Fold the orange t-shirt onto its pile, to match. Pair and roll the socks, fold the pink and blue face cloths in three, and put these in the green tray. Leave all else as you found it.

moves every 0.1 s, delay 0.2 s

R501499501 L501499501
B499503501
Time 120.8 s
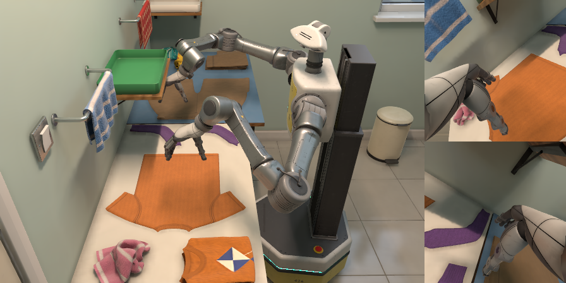C535 R458709640500600500401500513104t509490633i525612635m507613635r489613631e525662714 L481697515500600500599500487104t509510633i525388635m507387635r489387631e562693460

B497512503
B493524506
B489536509
B486546512
B484554514
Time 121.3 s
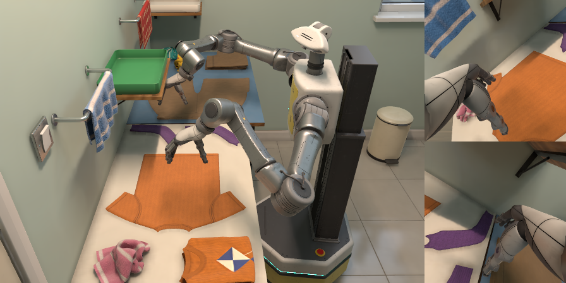C535 R458710633500600500401500512104t509490633i525612635m507613635r489613631e525662708 L483697507500600500599500488104t509510633i525388635m507387635r489387631e564693455

B482559516
L501499500 B480562517
B480563517
B481562517
B482558516
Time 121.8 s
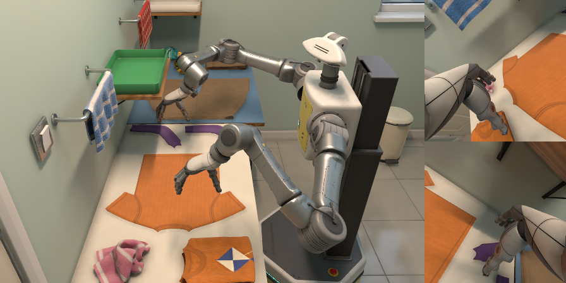C535 R463709592500600500400500507104t509490633i525612635m507613635r489613631e525662674 L494697468500600500600500493104t509510633i525388635m507387635r489387631e577693423

B484552514
B487543511
B490533509
B494522506
B497510503
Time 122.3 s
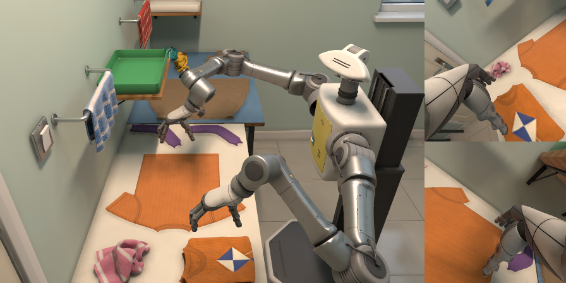C535 R469709555500600501400500502104t509490633i525612635m507613635r489613631e527662639 L507697433500600501600500498104t509510633i525388635m507387635r489387631e592693391

hold
hold
hold
hold
hold
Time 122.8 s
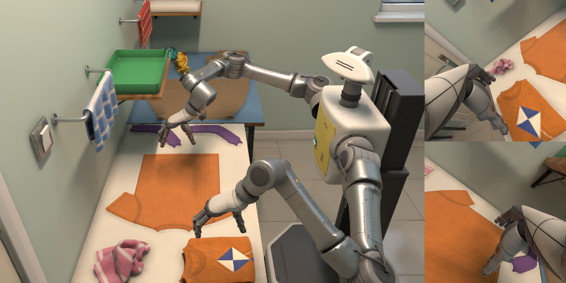C535 R470710551500600500400500501104t509490633i525612635m507613635r489613631e528662632 L509697429500600500600500499104t509510633i525388635m507387635r489387631e596693385

hold
hold
R498503505t500501500i500499500m500499500r500499500 L489503512500501500500t500499500i500501500m500501500r500501500
R495507507t500504501i500498501r500496500 L476508521t500496501i500502501r500504500
R493510509t500517503i500490502m500494500r500495500 L469511526500502500500t500483504i500510503m500506501r500505500
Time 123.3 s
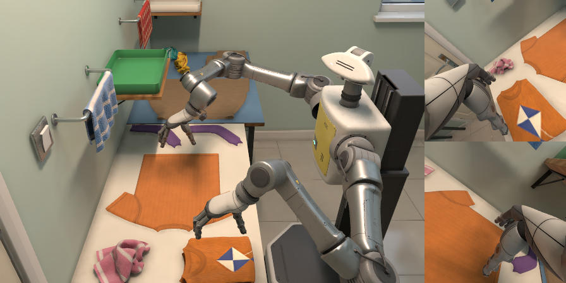C535 R470709550500600500400500501104t509490633i525612635m507613635r489613631e528662632 L508697429500600500600500499104t509510633i525388635m507387635r489387631e596693384

R493510508t501504500i500497500m500497500r500498500 L469511527t501497500i500504500m500503500r500502500
R494509508t500502499i500496499m500495500r500497500 L471510527500502501500t500498499i500503500m500504500r500503500
R495509508t499499500i500501500m500498500r500495500 L471510527i500499498m500504499r500505500
R494509509t500516501i499491501m500493500r500494500 L470510527500502501500t501497499i500501498m500504500
R493509509t500502500i500497500m500498500r500499500 L470510527500502501500t500500499i500503498m500505500r500505500
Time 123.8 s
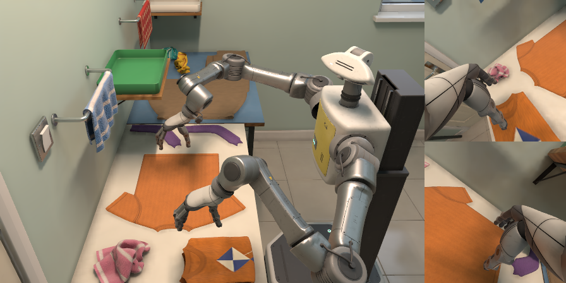C535 R466715554500600500400500501092t510498634i525605635m506607635r489608631e528665634 L492703442501600500600499496091t510502635i525397638m506392635r489392631e580694390

R494510509m500496500r500497500 L470510527500502501500t501497500i500501499m500505500r500505500
R494510508t499495498i501500499m500495500r500495500 L470511527500502501500t501496500i500503500m500505500r500505500
R494509508t500500499i500497500r500495500 L470511526i500505500m500505500r500505500
R494509508t500502500i500496500m500495500r500495500 L470510526500502501500t501496500m500505500r500505500
R494509508t501505500i500496500m500495500r500495500 L470510527t501496500i500504500m500505500r500504500
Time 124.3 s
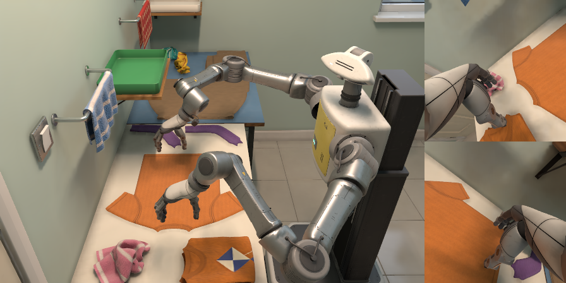C535 R462720558500600500400500501082t511502634i525600636m506600635r489600631e529668636 L476709456501600500600499493082t511498634i525400635m506400635r489400631e562700401

R494509508i500496500m500495500r500495500 L470510527500502501500i500505500m500505500r500505500
R494509508i500496500m500495500r500495500 L471511526t501496500i500505500m500505500r500504500
R493509508t501504500i500496500m500495500r500495500 L470511526500502501500t501496500i500505500m500505500r500505500
R490508509t501504500i500496500m500495500r500495500 L469512526500502501500t501496500i500505500m500505500r500505500
R487507511t501506500i500495500m500495500r500495500 L468513527500503501500t501496500i500505500m500505500r500505500
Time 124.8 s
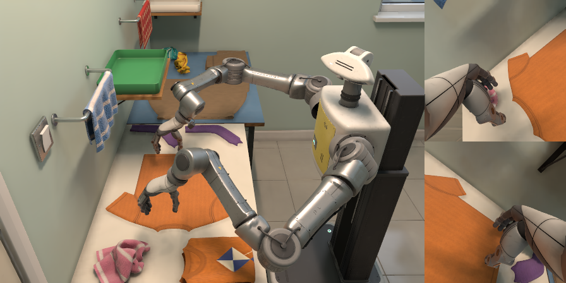C535 R458726562500600500400500501070t512507634i525594636m506593635r489593631e529671637 L460715469501600500599499490068t512492634i525408635m506408635r489408631e548703414

R485506511i500496500m500495500r500495500 L468513527t501496500i500505500m500505500r500505500
R485506511t501505500i500495500m500495500r500495500 L468513527500503501500t501494500i500505500m500505500r500505500
R485505511t501504500i500495500m500495500r500495500 L468513526500503501500i500505500m500505500r500505500
R485506511t501505500i500494500m500495500r500495500 L468513526500503501500t501495500i500505500m500505500r500505500
R484506511t501507500i500495500m500495500r500495500 L468513527500503502500t501496500i500505500m500505500r500505500
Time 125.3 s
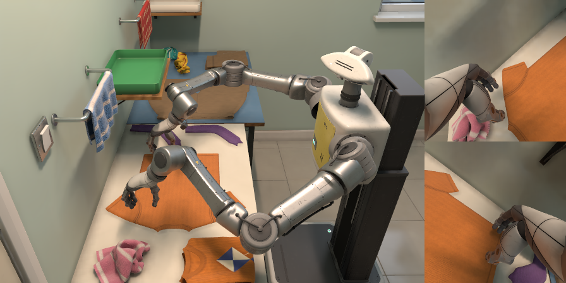C535 R450730568501600500400501501055t513515634i525587636m506585635r489585631e529674637 L443722483501600499599499484053t513485634i525416635m506416635r489415631e536704430

R484506511t501505500i500494500m500495500r500495500 L468514527500503502500t501495500i500505500m500505500r500505500
R485506511t501506500i500494500m500495500r500495500 L468514526501502501500t501493500i500505500m500505500r500505500
R485507510i500494500m500495500r500495500 L468514525501502501500t501496500i500505500m500505500r500505500
R482510509i500495500 L469519522t501496500
R481512508t501503500 L472524517t501496500
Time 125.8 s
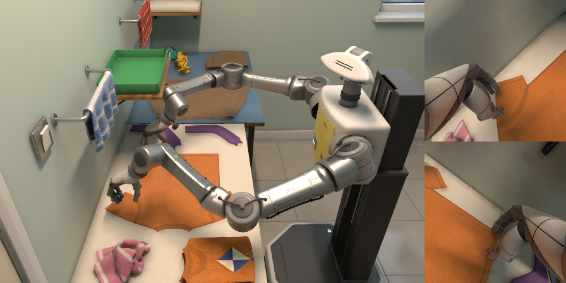C535 R442734573501600500400501501039t514523634i525578636m506577635r489577631e529677636 L426730497501600500598499480038t514477634i524423635m506424635r489423631e527702449

R487509505t500502500i500498500 L483517510t500498500
Rt501510498i500494498m500496499 L495506503t500492499i500505499m500502499
Rt500500501i500499500m500499500 Lt500499500i501500500m501500500
Rt499500500 L502499498500500501500t500497500i500502500m500501500
R501499500i500503501 Lt500502501i500498501m500499501
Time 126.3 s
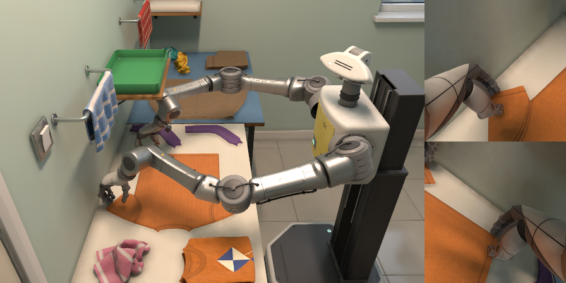C535 R435738576501600500400501501026t515530633i525571635m506572635r489575631e527680633 L416738503501600500598499479027t515471634i525428635m506427635r489426631e522699465

Rm500501500 Li500499500m500499500
hold
L502498500
R502498499 L503497500
R503497499 L503497500
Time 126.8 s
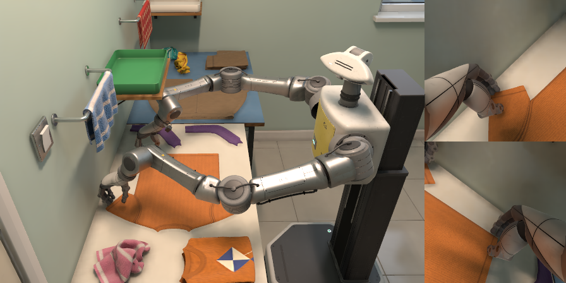C535 R435738576500600500400500501030t515527634i525574636m506574635r489575631e527680633 L416738503500600500598500479030t515472634i525427635m507426635r489426631e522700465

L503498499
hold
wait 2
R501500499 L502500500
R501505499 L502504500
R501509500 L501508500
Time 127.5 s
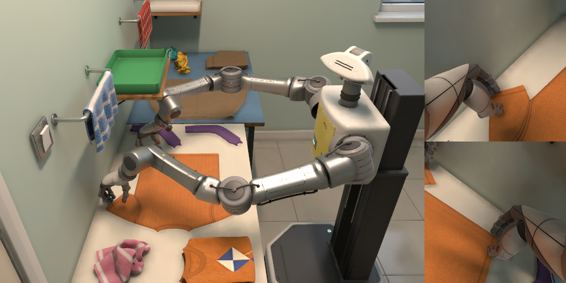C535 R435737576500600500400500501030t515527634i525574636m506574635r489575631e527680633 L416737503500600500598500479030t515472635i525427635m507426635r489426631e522700464

R501510500 L501509500
R501509500 L502507500
R502506500 L502502499
R502503500
R501502500 L502498500
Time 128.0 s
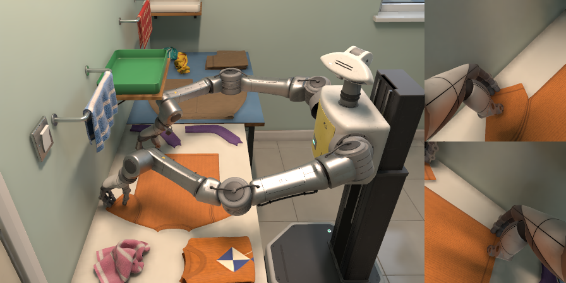C535 R435742576500600500400500501030t515527634i525574636m506574635r489575631e527682633 L416741503500600500598500479030t515472635i525427635m507426635r489426631e523702465

L502500500
R501501500t500500501 L502501500
R501502500
L501501500
R501503500
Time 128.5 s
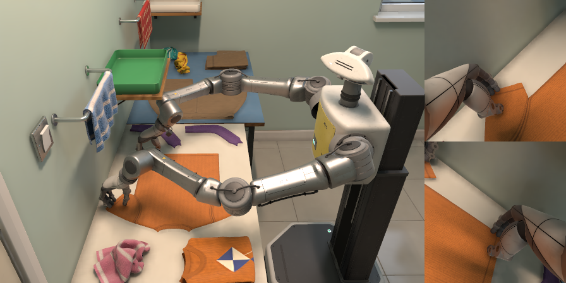C535 R435743576500600500400500501030t515527634i525573636m506573635r489575631e527683633 L416741503500600500598500479030t515472635i525427635m507426635r489426631e523702465

hold
L502500500
Ri500501500 L502501500
R501502500
hold
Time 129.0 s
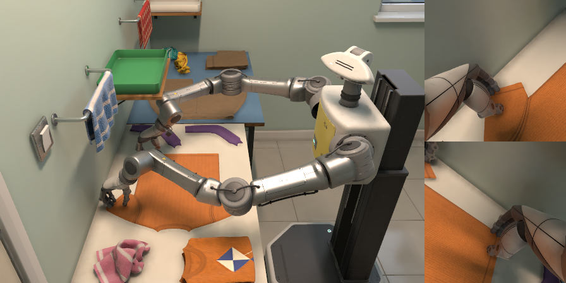C535 R435743576500600500400500501030t515527635i525573636m506573635r489575631e527683633 L416742503500600500598500479030t515472635i525427635m507426635r489426631e523702465

hold
L501499500
L501500500
Rt500500499 L501501500
R502503500
hold
Ri501501500 L502501500i500499500
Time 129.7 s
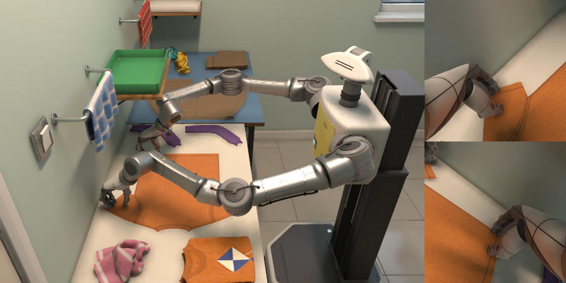C535 R435743576500600500400500501030t515527634i525574635m506573635r489575631e527683633 L416743503500600500598500479030t515472635i525427635m507426635r489426631e523702465

Rt500501500i500499500r500498500
Rt500505499i500497499m500499499r500494500
Rt501513497i499492498m500496499 Lt500498499i500502500m500502500r500502500
R502503500t502524493i499486496m500493498 L502501499t501493499m500501500r500505500
R503502500t503531487i498482494m500491497 L503501499t501484496i499507498m500504499
R503502500t502525490i498486496m500492498r500498500 L504501499t503473491i498513496m500507498
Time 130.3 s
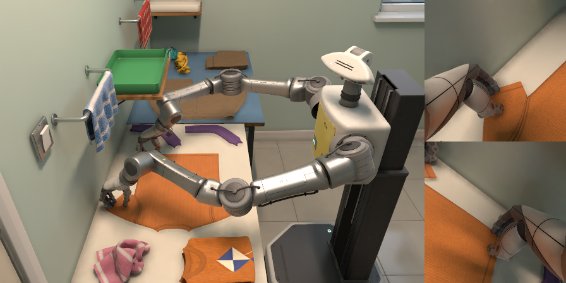C535 R436743576500600500400500501024t516532633i525571634m506572634r489570631e527683633 L416743503500600500598500479029t515472634i525427635m507426635r489426631e523703465

R504501500t501517492i499488496m500493498r500496500 L504501499t504467486i498518494m499510497r500502500
R504502500t500516493i499487496m500495500 L504500499t502476488i499514495m499508497r500502500
R504503500t501518491i498484494m500495499r500496500 L504500499t501482491i499513495m500506498r500503500
R504503500t501517492i498485495m500495499r500496500 Lt501483492i498515495m500504499r500504500
Rt501519491i498483494m500494498r500496500 L503501499t501483492m500504500
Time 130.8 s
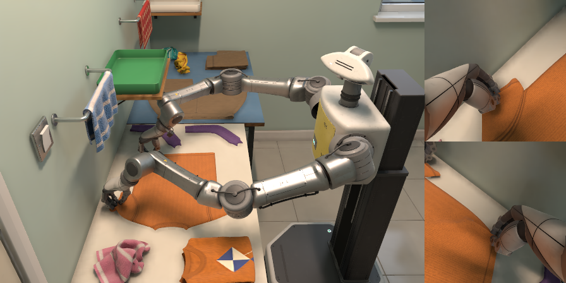C535 R436744576500600500400500501000t519549628i525563633m506562632r489566631e528683634 L417743503500600500598500479000t519449628i524436633m506436632r489432631e523704464

R504504501t501519491i498482494 L504501499t501482491i498517494m500505499r500503500
R504504500t501520490i497482493m499493498r500498500 L504502499t501481490i498518493m500506498r500503500
R504504500t502521489i497481492r500498500 L503502499t501481490i498519493m500506498r500503500
R504504500t502522489m499492497r500497500 L503502499t501480490
R504504500t502522489i497480492 L504502500t501480490
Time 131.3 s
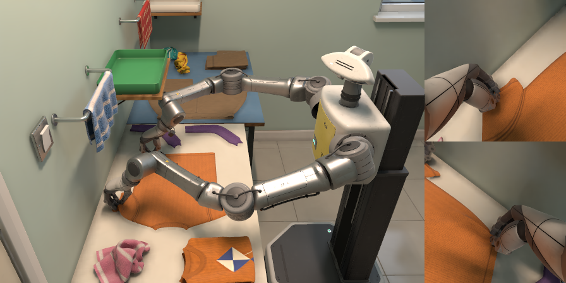C535 R438743576499600500400499501000t519549629i525562634m506561633r489561631e528683635 L418743502500600500598500479000t519448629i524435634m506439633r489437631e524705462

R504504500t502522489m500493497 L504503500t502479489i498520493m500506498r500501500
R503505500t502522488 Lt502479488i498521492r500502500
R502505501t502522488i498479491m500493497r500499500 L502502500t502479488m500507497
Rt502523488 Lt502478488m499508497r500502500
Rt502522488m500493497 L501503500t502478488
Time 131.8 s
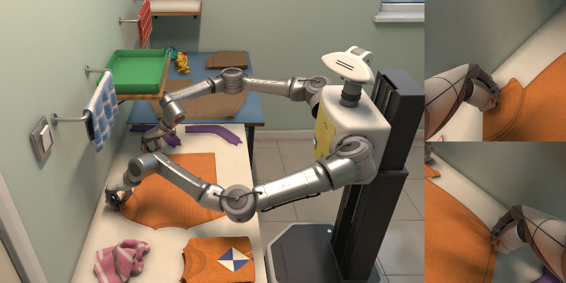C535 R439743576499600500400499501000t519550630i523563635m506559633r489558631e528683635 L419743502499600500598501479000t519448629i524436635m507439633r489439631e524705461

Rt502523488 Lt502478488i497521492
R501504500t502523488i498478491 Lt502477488
Rt502523488m500492497 Lt502477488r500501500
Rt502523488r500499500 Lt502476487i496521491m500508497
R502504500t502523487i495479491m500491496 Lt502476487r500502500
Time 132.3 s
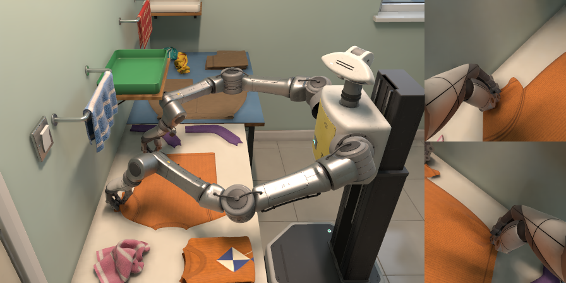C535 R439743576499600500400499501000t519551630i524563635m505559634r489557631e528683635 L419743502499600500598501479000t519448630i526437635m506441634r489441631e524705461

Rt502524487r500498500 Lt502476487m500509496
Rt502524487i496479491 Lt502476487
Rt502524487i499477490 Lt502476487i495522491
Rt502524487 Lt502476486
Rt502523488m500491496 Lt502476486i496522490
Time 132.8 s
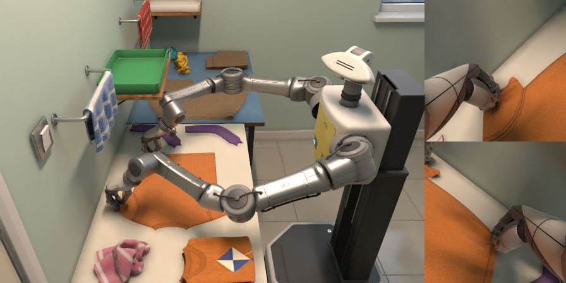C535 R439743576499600500400499501000t519551630i522563636m505558634r489555631e528682635 L419743502499600500598501479000t519447630i526437636m506440634r489443631e524705461

Rt502524488i490484493r500499500 Lt502475486m500510496r500501500
Rt502524487 Lt502475486
Rt502524487i492483492m501490495 Lt502475486i491519492
Rt502524486i495478489m501489495r500499500 Lt502475486i490517492
R501505500t502524487m500489495 Lt502475486
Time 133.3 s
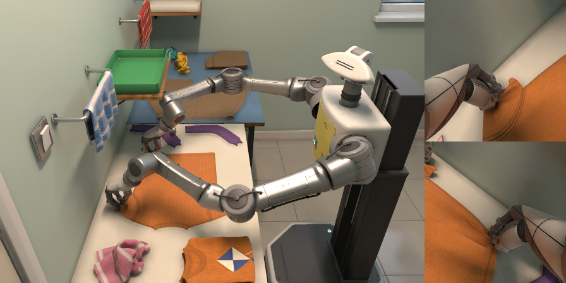C535 R439743576500600500400500501000t519552630i526560636m505559635r489554631e528682635 L419743502500600500598500479000t519447630i531441634m506440635r489444631e524705461

Rt502524487i492480491 Lt503475486i495522490m499510495
Rt502524487i495478490 Lt503475486r500501500
Rt502524487i497476489 Lt503475486
Rt502524486 Lt503475486i489517493m500511495
Rt502524486m500489494r500499500 Lt503475486i490517492
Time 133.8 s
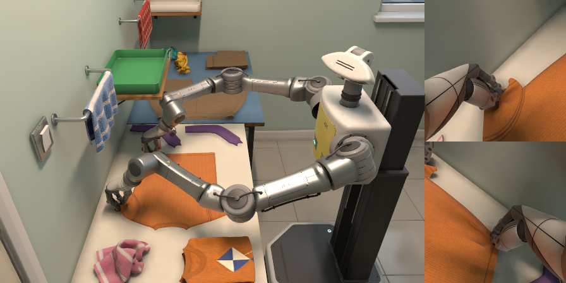C535 R439743576500600500400500501000t519553630i522562636m506558635r489553631e528682635 L419743502500600500598500479000t519447631i532442635m506440635r489444631e524705461

Rt502524487 Lt503475486
Rt502524487 Lt503474485i494522489
Rt502524486 Lt503474485i490519491r499501500
Rt502524486m499488494 Lt503474485
Rt502524486 Lt503474485i495522490r500501500
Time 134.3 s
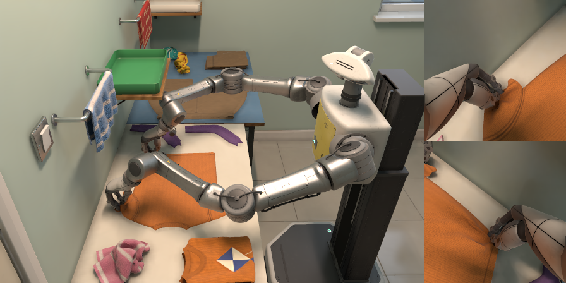C535 R439743576500600500400500501000t519554630i528559636m506558635r489552631e528682635 L419743502500600500598500479000t519446631i530441635m506440635r489445631e524705461

Rt502524486 Lt503474485i496524489
Rt502524486 Lt502477487
Rt502524486 Lt502477487
Rt502524486 Lt502479487
Rt502524486 Lt502479487
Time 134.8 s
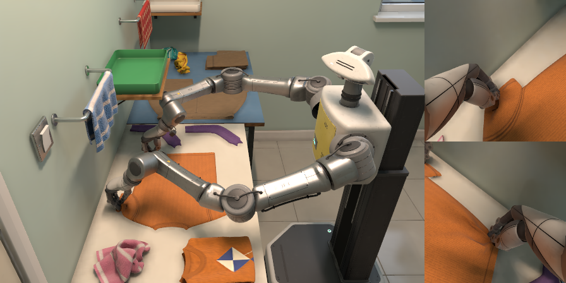C535 R439743576500600500400500501000t519554630i528559636m505558635r489552631e528682635 L419742502499600500598501479000t520443629i521433637m506443634r489446631e524705461

R502503500500500500500t502524486 L502500500t502479487
R504498500500500501500t502524486 L503490500500498501500t502479487
R506494500500499503500t502524486 L505479500500497503500t502480488
R507489500500499504500t502524486 L509472500501497504500t502480488
R508487500500500504500t502524486 L513472500501497504500t502480488
R507488499500500504500t502524486 L516475500501497504500t502480488
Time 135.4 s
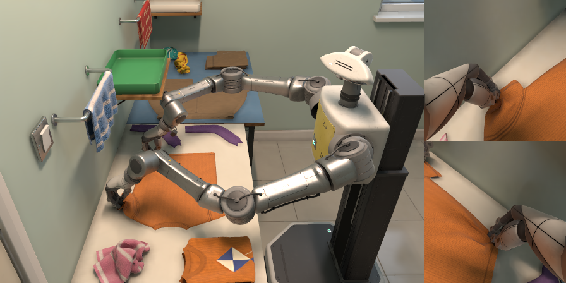C535 R439742576498600500400498500000t519554630i528559636m505558635r489552631e529682637 L420739502497600500598503481000t520442629i522435637m506450631r489446631e525705459

R507490500500500504500t502524486 L518478501500497504500t502480488
R507490500500500504500t502524486 L520479501500497504500t502480488
R508490500500500504500t502524486 L523481500501496504500t502480488
R508492500500500504500t502524486 L525483500501496504500t502480488
R508493500500500504500t502524486 L527486501500497503500t502480488
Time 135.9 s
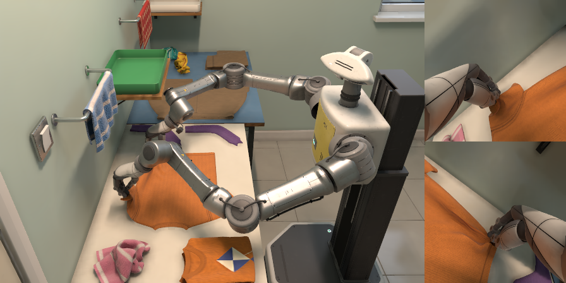C535 R442737576490599500401490500000t519554630i528559636m505558635r489552631e531679641 L428726503489599501599511487000t520442629i523435637m506451630r489446631e528707451

R509494500500500504500t502524486 L528488502500497503500t502480488e507506488
R509495500500500504500t502524486 L529491501500497504500t502480488e508507487
R509496499500500504500t502524486 L530493501500497504500t502480488
R509497500500500505500t502524486i492479490 L531497500500497503500t502480488
R509499500500500505500t502524486 L531499501500497503500t502480488
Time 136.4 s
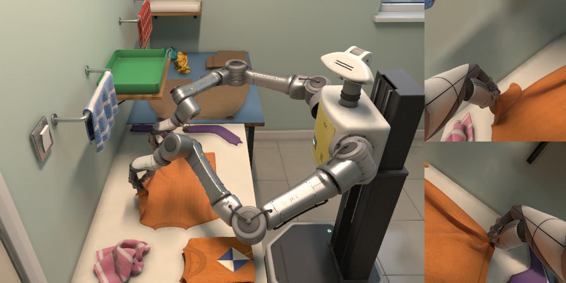C535 R446733576482598500402482500000t519554630i528559636m505558635r489552631e533677645 L441719503481598501598519493000t520442629i523435637m506451630r489446631e532711442

R509500500500500504500t502524486 L531502501500497503500t502480488
R509501500500500504500t502524486 L530505501500497504500t502480488
R509502500500500504500t502524486 L529508501500496504500t502480488
R509503500501500504500t502524486 L528510501500496503500t502480488
R508504500501500504500t502524486 L526515501500497503500t502480488
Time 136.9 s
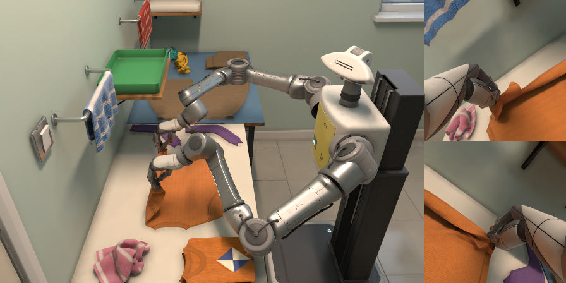C535 R450733576474597500403474500000t519554630i529558635m505558636r489552631e536677649 L457719503473596500596527499000t520442629i523435637m506451630r489446631e538719437

R507506499500500504500t502524486 L523517500500497503500t502480488e512515495
R507506500500500504500t502524486 L522517501499497504500t502480488
R507506500500500504500t502524486 L520522500499497503500t502480488
R499497498500500499500t502524486 L500498498500500500500t502480488
Rt502524486 Lt502480488
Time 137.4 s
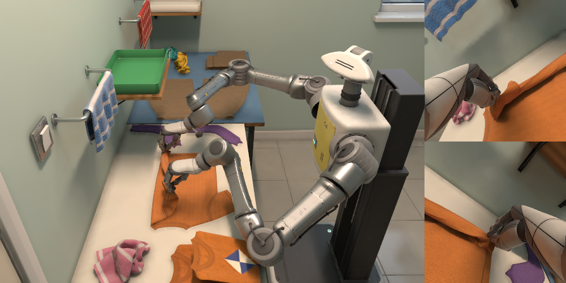C535 R454736577467594500406467500000t519554630i529558635m505558636r489552631e538680652 L468725504467594498594533505000t520442629i523435637m506451630r489446631e544726435

Rt502524486 Lt502480488
Rt502524486 Lt502480488
Rt502524486 Lt502480488
Rt502524486 Lt502480488
Rt502524486 Lt502480488
Rt502524486 Lt502480488
Rt502524486 Lt502480488
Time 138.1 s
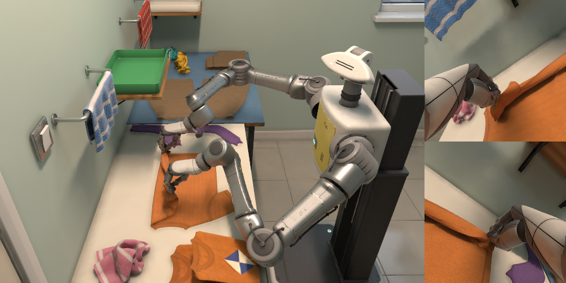C535 R453735576468595500405468500000t519554630i529558635m505558636r489552631e537679651 L468724503467595498594533505000t520441629i523435637m506451630r489446631e544726435

Rt502524486 Lt502480488
Rt502524486 Lt502480488
Rt502524486 Lt502480488
Rt502524486 Lt502480488
Rt502524486 Lt502480488
Rt502524486 Lt502480488
R501500499t502524486 Lt502480488
Rt502524486e499500498 Lt502480488e503498499
R501500500t502524486e499498498 Lt502480488e505496499
Rt502524486e499495498 Lt502480488e506494499
Rt502524486e499495497 L501501500t502480488e506494499
Rt502524486e499494497 Lt502480488e507492498
Rt502524486e499494496 Lt502480488e508490498
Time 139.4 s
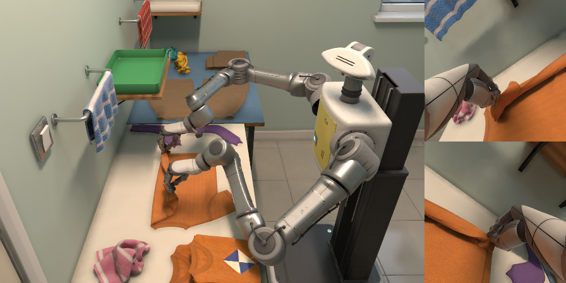C535 R453735576468595500405468500000t519554630i529558635m505558636r489552631e537678651 L468724503467595498594533505000t520441629i523435637m506451630r489446631e545724435

Rt502524486e499493496 Lt502480488e509490499
Rt502524486e499493496 Lt502480488e509490499
Rt502524486e499493496 Lt502480488e509489499
Rt502524486e499493496 Lt502480488e508489499
Rt502524486e499493496 L501499500t502480488e507490500
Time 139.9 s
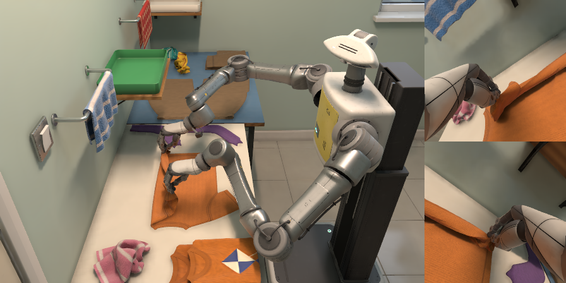C535 R453735576468595500405468500000t519554630i529558635m505558636r489552631e537674650 L468725503468595498594533505000t520441629i523435637m506451630r489446631e549719434

Rt502524486e499494496 Lt502480488e506491500
R501498500t502524486e499496496 L501498500t502480488e505492500
Rt502524486e499497497 Lt502480488e504494500
Rt502524486 Lt502480488
Rt502524486 Lt502480488
